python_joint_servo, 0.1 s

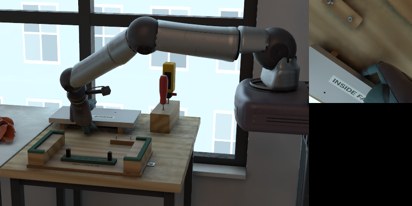R joints -12 84 -47 54 13 48 -94, 649 -258 61, -1 -97 -26, 0 26 -97, 77, tips 15 2 125, 23 96 127, 6 94 126, -10 40 66, -22 39 59. Torso joints 748. Base. Camera 156 1413 596, 16 -95 -27, -99 -17 2
arm.servo_j([-0.203, 1.474, -0.827, 0.943, 0.219, 0.844, -1.643])
arm.gripper.move(0.077)
arm.move_thumb(0.015, 0.002, 0.125)
arm.move_index(0.023, 0.096, 0.127)
arm.move_middle(0.006, 0.094, 0.126)
arm.move_ring(-0.010, 0.040, 0.066)
arm.move_little(-0.022, 0.039, 0.059)
torso.move(0.748)
base.move(0.000, 0.000, 0.000)

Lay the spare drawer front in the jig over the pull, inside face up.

arm.servo_j([-0.199, 1.473, -0.827, 0.943, 0.219, 0.842, -1.645])
arm.gripper.move(0.085)
arm.move_thumb(0.015, -0.002, 0.125)
arm.move_index(0.024, 0.101, 0.123)
arm.move_middle(0.006, 0.096, 0.125)
arm.move_ring(-0.010, 0.040, 0.067)
arm.move_little(-0.021, 0.039, 0.060)
